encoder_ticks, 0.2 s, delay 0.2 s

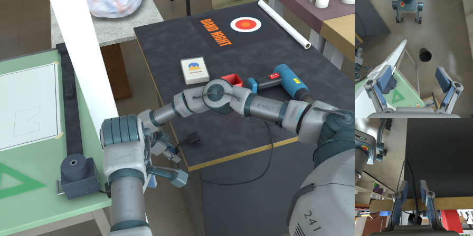R joints 93 22 -129 48 -68 98 -10, 530 -337 877, -51 -29 -81, 49 -87 0, 28. L joints 129 28 -98 93 -57 98 -115, 443 94 1224, 0 0 -100, 0 100 0, 96. Torso joints 373. Base. Camera 201 455 1868, 26 -68 -68, -96 -28 -9
3104,2299,580,2592,1279,3167,1936,28,3510,2367,932,3112,1395,3159,745,96,373,0,0,2048

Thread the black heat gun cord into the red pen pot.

3107,2302,579,2601,1277,3162,1942,2,3510,2367,932,3112,1395,3159,745,96,373,0,0,2048
